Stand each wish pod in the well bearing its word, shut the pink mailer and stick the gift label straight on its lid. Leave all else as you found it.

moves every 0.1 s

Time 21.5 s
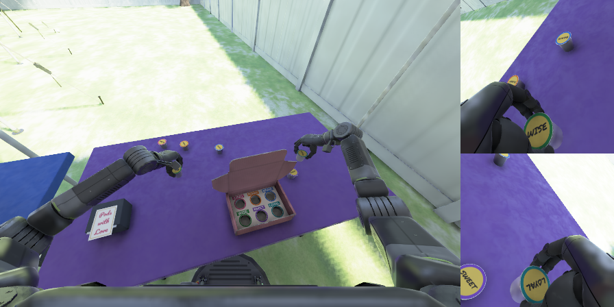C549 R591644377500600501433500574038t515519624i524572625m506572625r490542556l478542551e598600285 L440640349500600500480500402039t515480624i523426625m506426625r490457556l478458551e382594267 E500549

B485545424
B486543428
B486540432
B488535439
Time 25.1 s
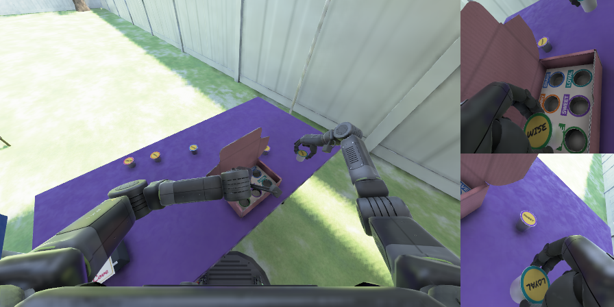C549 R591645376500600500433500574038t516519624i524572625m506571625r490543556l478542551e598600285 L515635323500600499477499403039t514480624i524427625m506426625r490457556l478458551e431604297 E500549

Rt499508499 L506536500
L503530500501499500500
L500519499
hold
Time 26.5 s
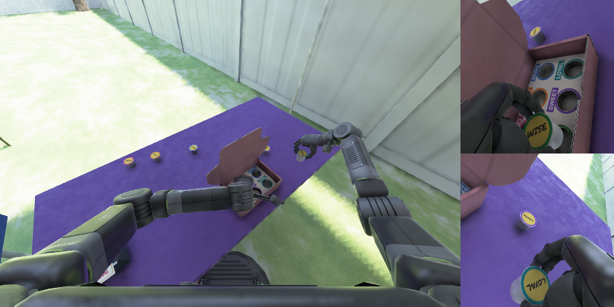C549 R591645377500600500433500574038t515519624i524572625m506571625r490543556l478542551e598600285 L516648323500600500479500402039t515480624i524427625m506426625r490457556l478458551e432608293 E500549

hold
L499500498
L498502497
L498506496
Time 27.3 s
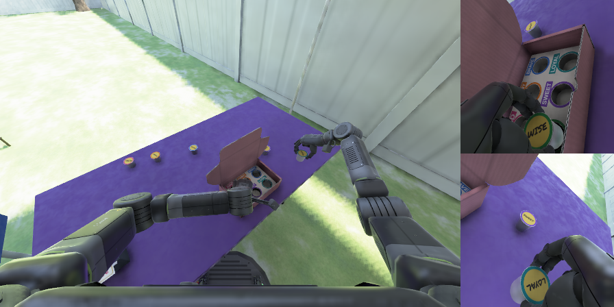C549 R591645377500600500433500574038t515519624i524572625m506571625r490543556l478542551e598600285 L516653322500600500479500402039t516480624i524426625m506426625r490457556l478458551e431610291 E500549

L500514499
L500509499e500501500
Rt501508499
hold
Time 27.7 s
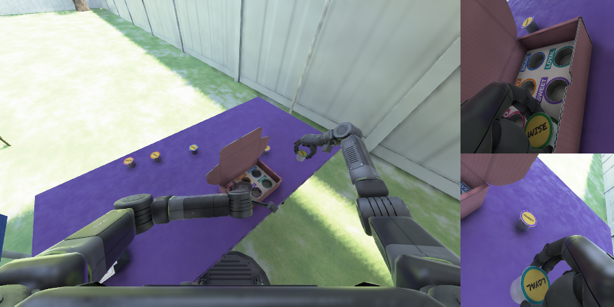C549 R591645377500600500433500574038t515519624i524572625m506571625r490543556l478542551e598600285 L516658322500600500479500402039t516480624i524426625m506426625r490457556l478458551e432611291 E500549

hold
R486494490500494500500 Lt499494500i500503500m500503500
R472489480500487500500 L499500499t500498500i500501500m500501500
R461486472500482500500 L499499500498500500500t500501500i500499500m500499500
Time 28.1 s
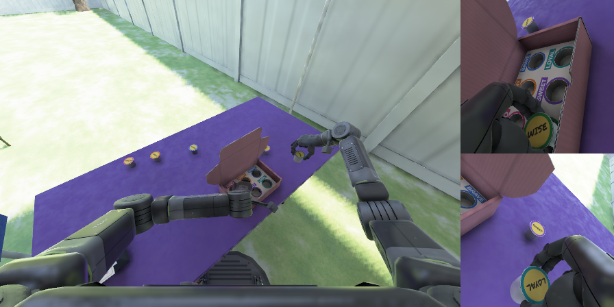C549 R584642372500600501425500566038t515519624i524572625m506571625r490543556l478542551e598602283 L516658322500600500479500402040t516481625i524426625m506426625r490457556l478458551e431610290 E500549

R458485470500481500500 L499498500496500501500i500499500
R458486470500480500500 L499494501494500501500t500502500i500498500m500498500
R457487470500479500500 L500489500494500501500t500502500i500497500m500497500
R458489470499479500500 L499483500496500501500t500506500i500494500m500494500r500501501l500501501
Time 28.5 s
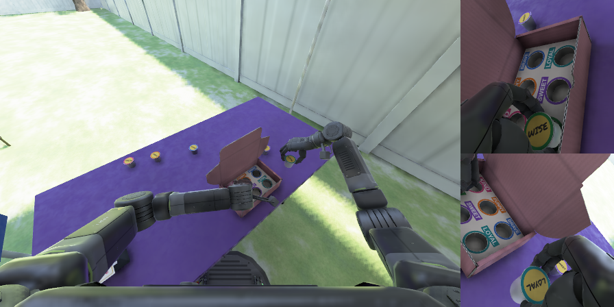C549 R567637360501600501410500543038t515519624i524572625m506571625r490543556l478542551e599605279 L516655322498600492479492402045t516483624i524423625m506423625r490457556l478458551e432609292 E500549

R457491470499479500500 L499478499498500500500t500508500i500492500m500492500r500503503l500500503
R458495470499480500500 L496467498r500502506l500501504
R459501471500480501500 L492458497500500500500e497486512
R465510475500481501500 L483451494501500501500r500500503l501502504
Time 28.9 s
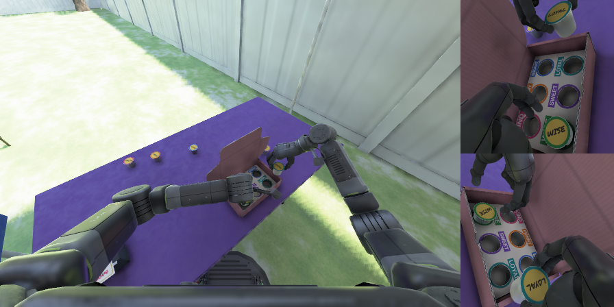C549 R552637349500600501401500517038t515519624i524572625m506571625r490543556l478542551e596608278 L515642322498600492479492402059t515490624i524416625m506416625r490460562l478459555e432606295 E500549

R472519480499483500500 L474450492501501502500r500500502
R481526486499489500500 L467450489501501502500r500500502l501501503
R490526493 L464452488501501502500r500500502l500500502
R497518497 L461454489501501502500r500500502e474478508
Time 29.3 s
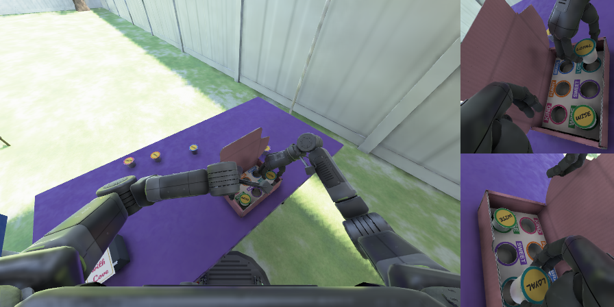C549 R545646345500600500400500504038t515519624i524572625m506571625r490543556l478542551e593611276 L502623318496600494478493403060t516491624i524416625m506416625r490460564l479461559e425600298 E500549

R499507498 L458456492501501503500r500500502l500500501e466464513
L453463500501501503500e453451511
L449471507501501503500e443446502
L446483516501501502500e440458486
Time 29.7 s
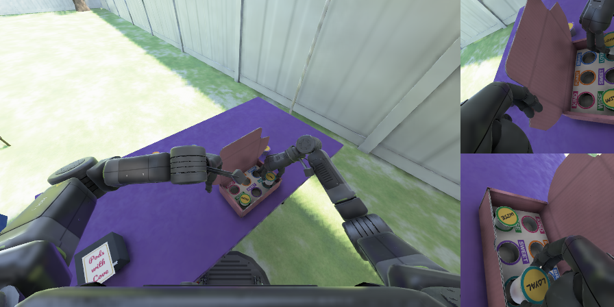C549 R545648344500600500400500504038t515519624i524572625m506571625r490543556l478542551e593612275 L483610319492600496477494403060t516491624i524416625m506416625r490460566l479461559e408583302 E500549

L446493522501501502500e444474473
L448504528501501502500e451486467
L452510531501501502500e461495466
L454517534501501502500e469499468
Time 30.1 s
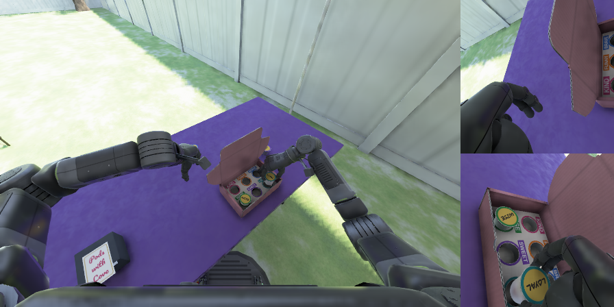C549 R545647345500600500400500504038t515519624i524572625m506571625r490543556l478542551e593612276 L464612331490599497476495403060t516491624i524416625m506416625r490460566l479461560e388576290 E500549

L456519535502501502500
L456522536502501503500
L458522536502502503500
L459522536502502503500
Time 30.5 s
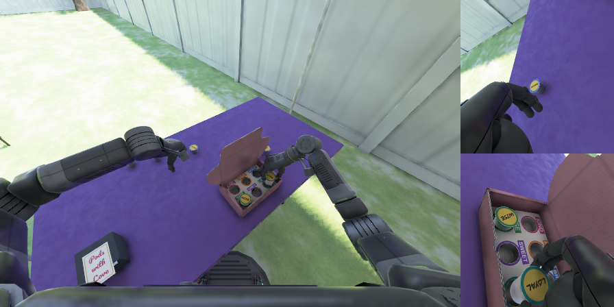C549 R545647345500600500400500504038t515519624i524572625m506571625r490543556l478542551e593612276 L447620346486599499474495404060t516491624i524416625m506416625r490460566l479461560e380575281 E500549

L459522535502501502500
L459522535503501502500
L459522535503501503500
L458522535503501503500
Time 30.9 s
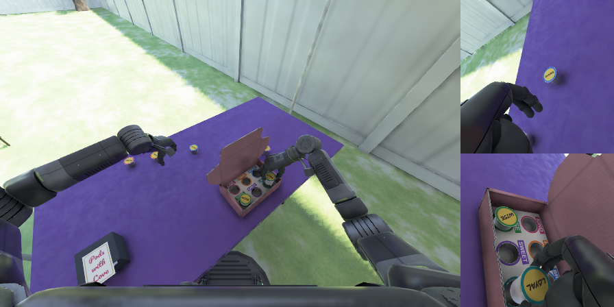C549 R545647345500600500400500504038t515519624i524572625m506571625r490543556l478542551e593612276 L432629358483599502473497404060t516491624i524416625m506416625r490460566l479461560e378576277 E500549

L459522536502501503500
L460522535502502503500
L460522535503502503500e508502511
L460521535503502503500
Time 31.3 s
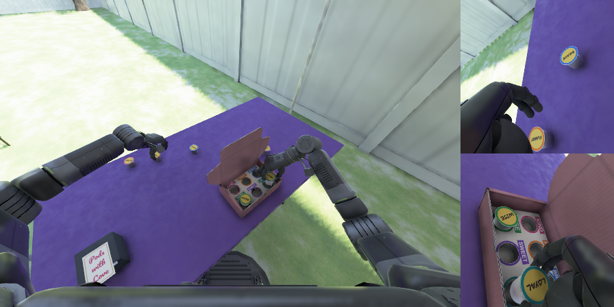C549 R546647344500600500400500504038t515519624i524572625m506571625r490543556l478542551e593612275 L413639375479598505470498405060t516491624i524416625m506416625r490460566l479461560e381577280 E500549

L460521535503501503500
L463521534502501503500
L468518529502501502500
L480510519502501502500
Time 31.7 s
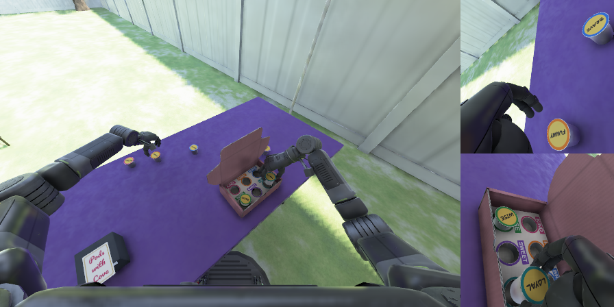C549 R546647344500600500400500504038t515519624i524572625m506571625r490543556l478542551e593612275 L398647387476597507469499405060t516491624i524416625m506416625r490460566l479461560e387580286 E500549

L493503507
hold
hold
hold
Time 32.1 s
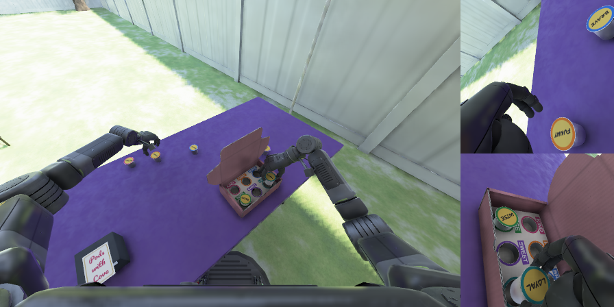C549 R546647344500600500400500504038t515519624i524572625m506571625r490543556l478542551e593612275 L397648388475597508469500405060t516491624i524416625m506416625r490460566l479461560e388580288 E500549

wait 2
R501499500 L502499500
R501499500 L503499500
hold
L501498499
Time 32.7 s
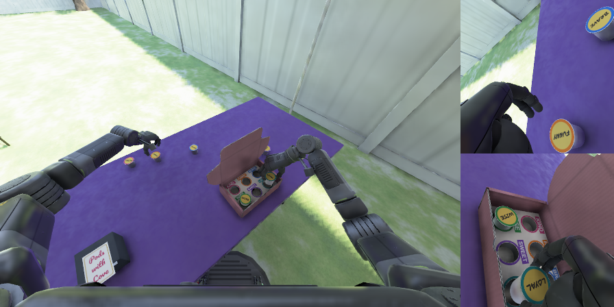C549 R546647345500600500400500504038t515519624i524572625m506571625r490543556l478542551e593612275 L398648389475597508469500405060t516491624i524416625m506416625r490460566l479461560e389580288 E500549

hold
hold
R499502500 L500511499t499504500i500496500m500497500
R498505502 L500524499
R498509501 L500530499m500497500
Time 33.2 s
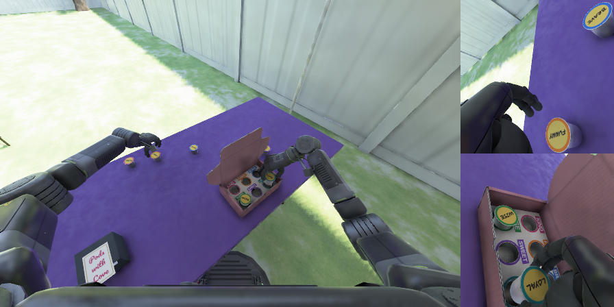C549 R545649345500600500400500504038t515519624i524572625m506571625r490543556l478542551e593612276 L398652389475597508469500405065t515493624i524413625m506413625r490460566l479461560e390582289 E500549

R499512500 L501525499t500501500
R500515499 L501518499
R501516499 L501513499
R501515499 L500506499
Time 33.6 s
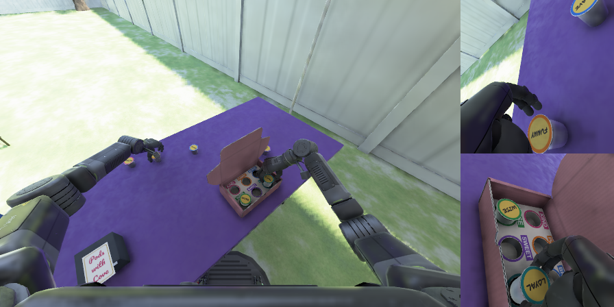C549 R545654345500600500400500504038t515519624i524572625m506571625r490543556l478542551e591613275 L398661389475597508469500405067t515494624i524412625m506412625r490460566l479461560e394586290 E500549

R501512498
R501507499
hold
hold
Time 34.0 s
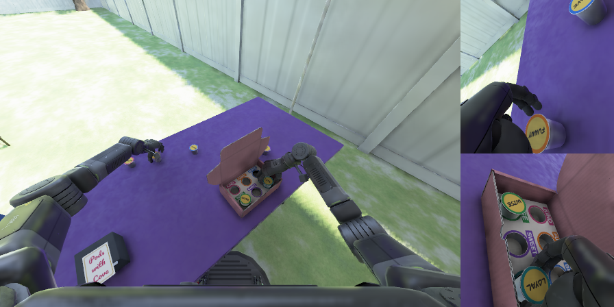C549 R545658345500600500400500504038t515519624i524572625m506571625r490543556l478542551e591614275 L398662389475597508469500405067t515494624i524412625m506412625r490460566l479461560e394587290 E500549

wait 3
L500498499
hold
L500498499
hold
hold
Rt501504500i500497500m500498500 L500499499t500494500i500506500m500506500
R500500499t500501500i500499500m500499500 Lt500489500i500512500m500511500
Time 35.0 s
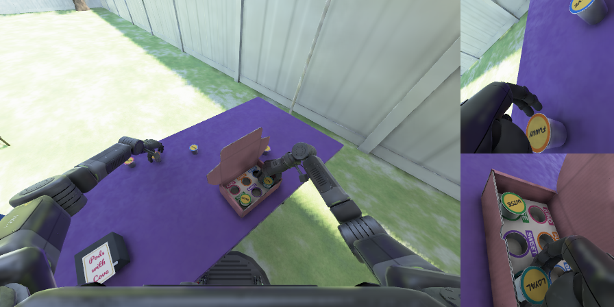C549 R545658345500600500400500504039t516518624i524572625m506572625r490543556l478542551e591614275 L397662389475597508469500405061t515491624i524416625m506415625r490460566l479461560e394586290 E500549

R500499499500500498500t500499500i500501500m500501500 L501500499t500488500i500513500m500512500
R499498499500500496500t500499500i500502500m500502500 L501500499t500489500i500512500m500512500
R499494499500500494500t500498500i500503500m500503500 L501500499t500492500i500505500m500505500
R499490499500500493500t500497500i500503500m500503500 Lt500502500i499501500
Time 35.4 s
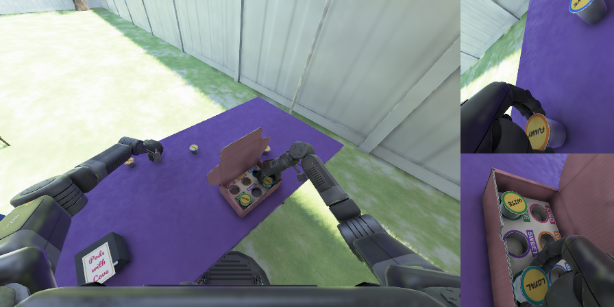C549 R545657345506600500400506504043t515516624i524575625m506574625r490543556l478542551e591614275 L398662389475597508469500405040t515482625i524427625m506426626r490460566l479461560e395587290 E500549

R500483500t500492500i500509500m500510500r500498503l500499501 L501494499t500498499i499501500m500502499
R501478500t500492500i500509500r500499503l501497503 L501485498t501493498i499503499m500504498r500500497l500500497
R505470501m500507500r500498507l501498505 L504470496m500503499l501500497
R512465503t500499501 L509461491500501499500t500492499i500505499m500505499r500500497
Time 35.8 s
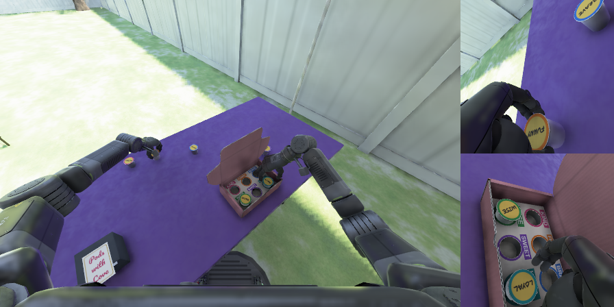C549 R546648346509600500400509504060t515508624i524584626m506584625r490541561l479539555e592611277 L399655388475597508469500405039t515481624i523428625m506427625r490460563l479461557e392585288 E500549

R527465508500500501500r500500504l500500502 L520459482499501499500r500500497l501499498e477480487
R541472513500500502500t500501500r500500502l500500502 L531463473497502499500l501500498
R550479517500500503500r500500502 L539468468497503499500r500500497l500500498
R553485518500500503500 L541473465496504498500r500500497l500500498
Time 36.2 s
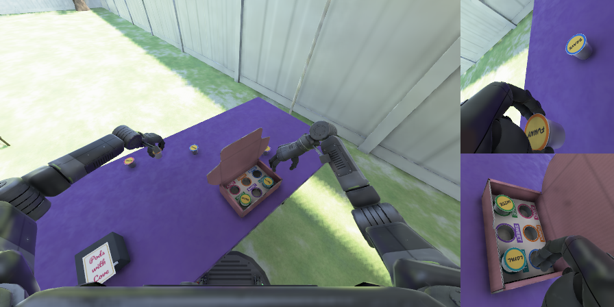C549 R559638350507600500400507504060t515509624i524584625m506584625r490541564l478539558e598605281 L409643379477597507466499406038t515481624i524429625m506427625r490460561l479460555e383578282 E500549

R554487518500500503500l501500502 L542475464496504498500
R554487519r500499501 L542475463495504498500r500499498l500499498
R553486518500500502500 L542475464495504498500
R553486518500500502500 L542475464495504497500
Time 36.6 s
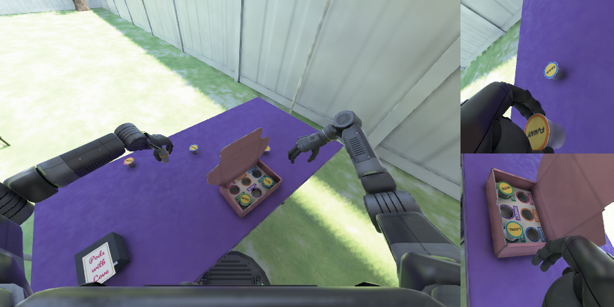C549 R580633358503600500400503504060t515509624i524584625m506584625r490540566l479539559e602596286 L425633365479598503461495408038t515481624i524429625m506427625r490459558l479460552e379575279 E500549

R553486518501500502500 L542475464496504497500t501492499r499499499l500499499
R549488518501500502500 L541475464496504498500
R533491511 L542474464496503499500
L542475464496503499500r500499499l500499499e505495511
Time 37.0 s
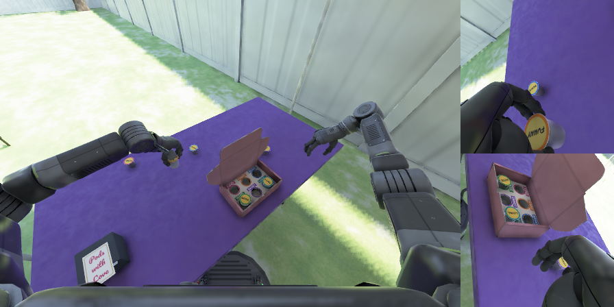C549 R598629365499600500400499504060t515509624i524584626m506584625r490540566l479539560e602583294 L443622349482598499456491411038t515481624i524429625m506427625r490459557l478458552e378574279 E500549

L542475464497502499500e507495514
L541475463498501499500
L542475463
L542475464
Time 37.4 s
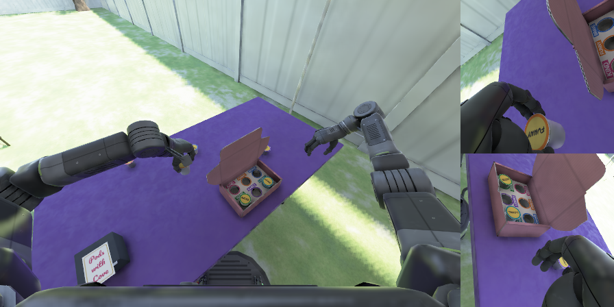C549 R599629365500600500400500504060t515509624i524584625m506584625r490540566l479539560e602583295 L460612335483598497455490411038t515481624i524429625m506427625r490458556l478458551e382572285 E500549

L542476465499499500500
L544478466500498500500
L547481469501497501500
L550486473502496501500e555498541
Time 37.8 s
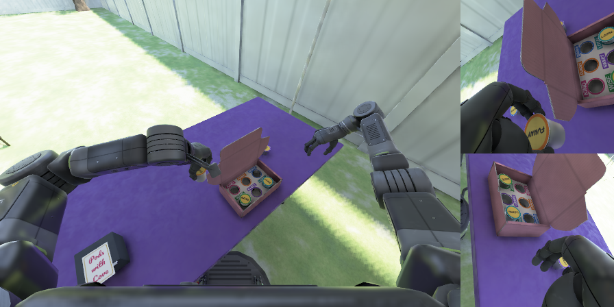C549 R598629365500600500400500504060t515509624i524584626m506584625r490540566l479539560e602583295 L477604322482598498458490410038t515481624i524429625m506427625r490458556l478458551e396573298 E500549

R500499499 L554495481502496502500e560487541
L556505490503495502500e562479537
L552517504503495502500e558488526
L546527515503494502500e551502516
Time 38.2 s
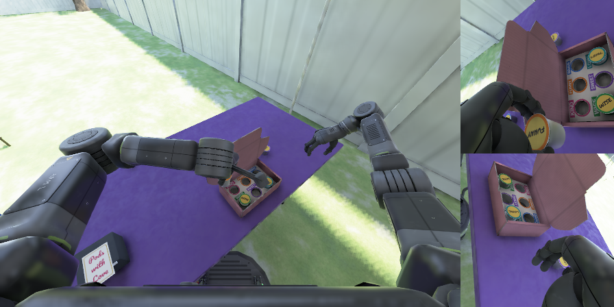C549 R598629365500600500400500504060t515509624i524584625m506584625r490540566l479539560e602583295 L498608320479598500464492407038t515481624i524429625m506427625r490458556l478458551e419568312 E500549

L538534524504494501500
L533538529504494501500
L529539532504494501500
L528539532504494501500
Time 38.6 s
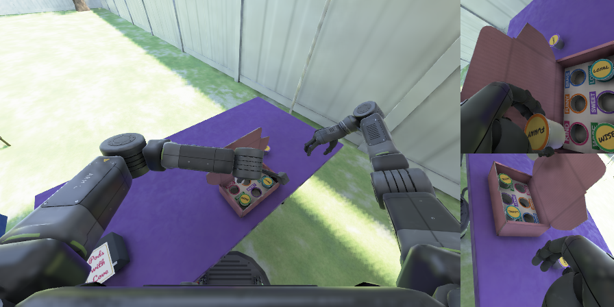C549 R598629365500600500400500504060t515509624i524584626m506584625r490540566l479539560e602583294 L512623332477597503472496404038t515481624i524429625m506427625r490458556l478458551e435574314 E500549

L527539531504495501500
L523539529504496501500
L515538525503496501500
L508536521
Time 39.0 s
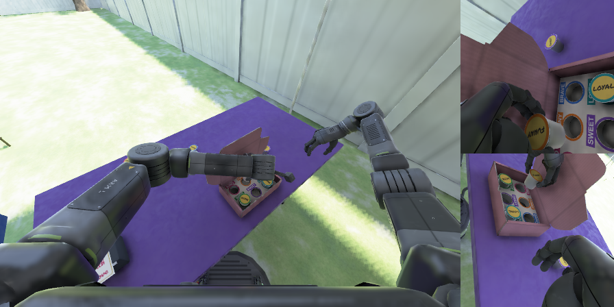C549 R598629365500600500400500504060t515509624i524584626m506584625r490540566l479539560e602583294 L520636342474597505478499402038t515481624i524429625m506427625r490458556l478458551e447580312 E500549

L500533515
L496530510
L496518505
hold
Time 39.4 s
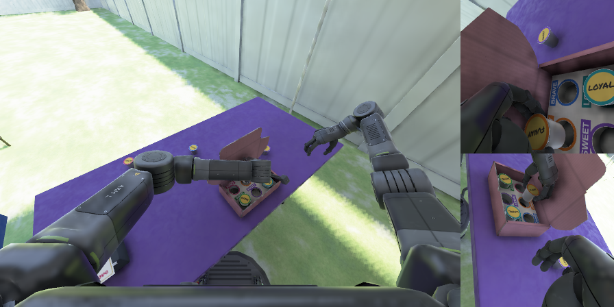C549 R598629365500600500400500504060t515509624i524584625m506584625r490540566l479539560e602583294 L520648347474597505479500402038t515481624i524429625m506427625r490458556l478458551e449586309 E500549

hold
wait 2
L498499499
R497498498 L497499499
hold
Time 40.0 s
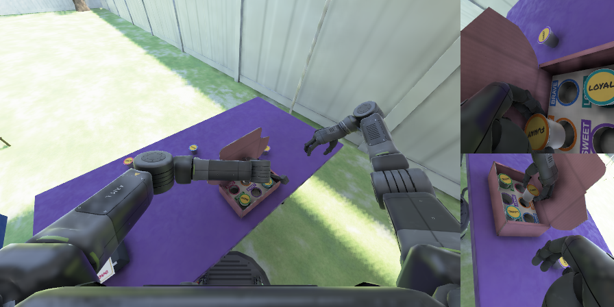C549 R598629365500600500400500504060t515509624i524584626m506584625r490540566l479539560e602583294 L520648347475597505479500402038t515481624i524429625m506427625r490458556l478458551e449586309 E500549

R498498498
L499499499
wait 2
L500501501
L501504503
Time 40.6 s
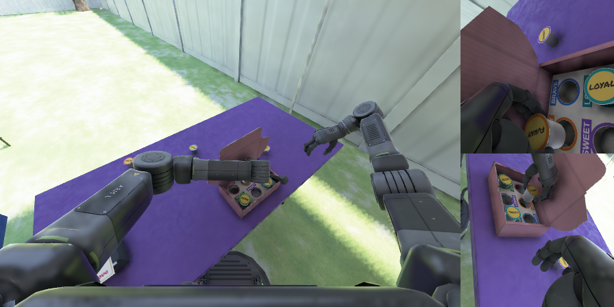C549 R598629364500600500400500504060t515509624i524584626m506584625r490540566l479539560e602583294 L520648347475597505479500402038t515481624i524429625m506427625r490458556l478458551e448586309 E500549

L501508502
L500511500
L499514499
L498516499
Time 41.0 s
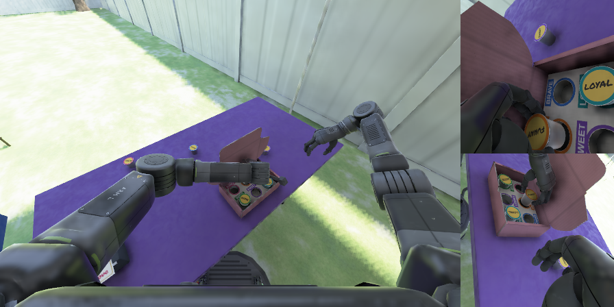C549 R598629364500600500400500504060t515509624i524584626m506584625r490540566l479539560e602583294 L520653348475597505479500402038t515481624i524429625m506427625r490458556l478458551e450588308 E500549

L498515499
L498513499
hold
L499502499
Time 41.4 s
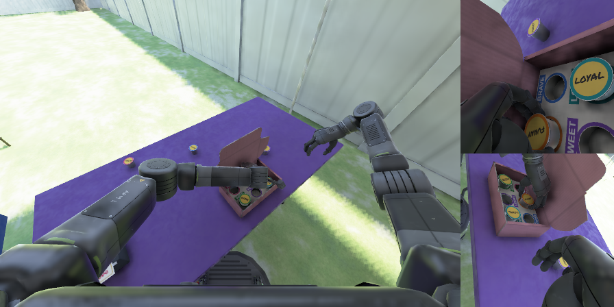C549 R598629364500600500400500504060t515509624i524584626m506584625r490540566l479539560e602583294 L520658348475597505478500402038t515481624i524429625m506427625r490458556l478458551e450591307 E500549

hold
hold
Lt500496500i500502500m500502500
L499499499501499500500t500501500i500501500m500501500
L499499499503499499500i500499500m500499500
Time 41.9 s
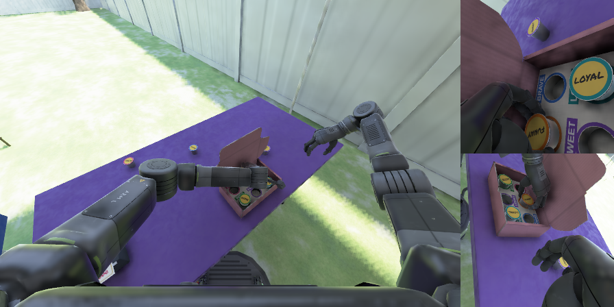C549 R598629364500600500400500504060t515509624i524584626m506584625r490540566l479539560e602583294 L520658348475597506479500402039t515482624i524428625m506427626r490458556l478458551e451591307 E500549

L499498498504500499500t500501500i500498500m500498500
L499494497506500499500t500501500i500497500m500497500
L499489498506500499500t500503500i500497500m500497500
L499484498504500499500t500508500i500491500m500491500r500500503l501502502e497492504
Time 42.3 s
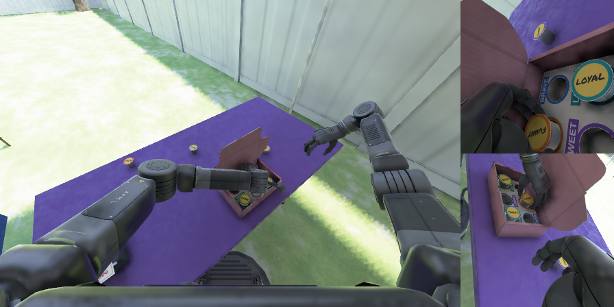C549 R598629364500600500400500504060t515509624i524584625m506584625r490540566l479539560e602583294 L520656348476596512479507402044t515484624i524425625m506424626r490458556l478458551e450591307 E500549

L499478498t500508500i500491500r500501504l500501502e497488507
L501468493r500503505l500501504e498485508
L502463488t500501500i500497500r500501506l500501503
L502472489l501503504
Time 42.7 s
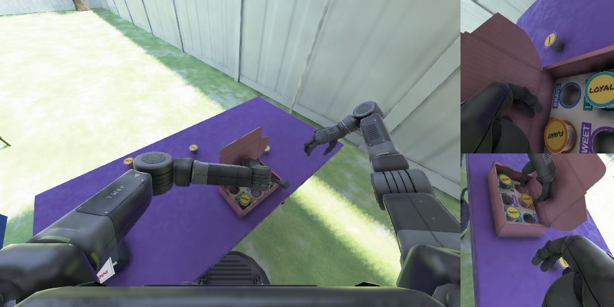C549 R598629364500600500400500504060t515509624i524584625m506584625r490540566l479539560e602583294 L521645345477596514479509403060t515491624i524417625m506416626r490460562l478459555e448586309 E500549

R499498498 Lr500499503l501502503
Lr500500502l501500504
L499499500l500500502
hold
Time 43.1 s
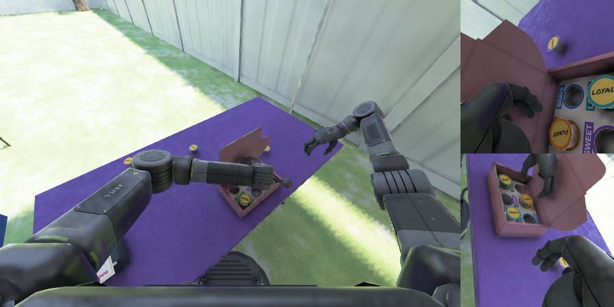C549 R598629364500600500400500504060t515509624i524584625m506584625r490540566l479539560e602584294 L521643344476596513479508403059t515491624i524416625m506416626r490460565l479461559e448585310 E500549

Le503490504
L500499499e506474510
Le511460514
Le515454513
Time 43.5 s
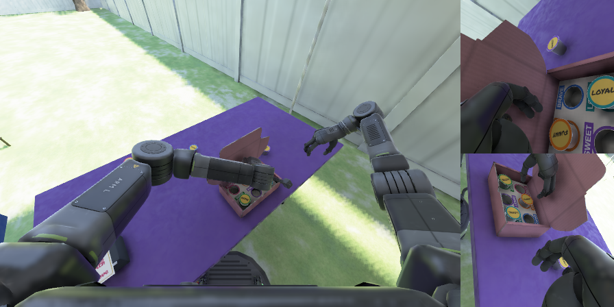C549 R598629364500600500400500504060t515509624i524584626m506584625r490540566l479539560e602584294 L521643344476596513479509403059t515491624i524416625m506416626r490460566l478461559e450577313 E500549

L499498499e518453510
Le522454506
Le526454502
Le529455498
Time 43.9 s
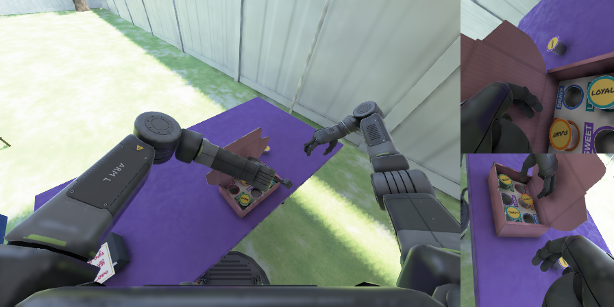C549 R598629364500600500400500504060t515509624i524584625m506584625r490540566l479539560e602584294 L521643344476596513479509403059t515491624i524416625m506416626r490460566l478461559e458558316 E500549

Le532456494
Re500500501 Le534460490
Le536464486
L499498499e527475488
